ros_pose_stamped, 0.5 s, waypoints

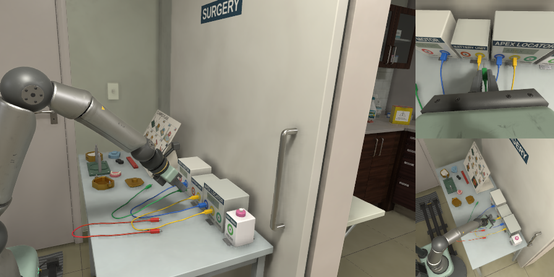R 608 113 112, 66 10 -74, 15 -99 0, 11. Camera 232 -765 549, 46 85 -25, 88 -46 5
pose: {position: {x: 0.6085, y: 0.1127, z: 0.1117}, orientation: {x: -0.930, y: -0.070, z: -0.358, w: 0.029}}
gripper: {position: 0.0110}

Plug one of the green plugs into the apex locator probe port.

pose: {position: {x: 0.6196, y: -0.0120, z: 0.1011}, orientation: {x: -0.933, y: -0.005, z: -0.361, w: 0.000}}
gripper: {position: 0.0000}
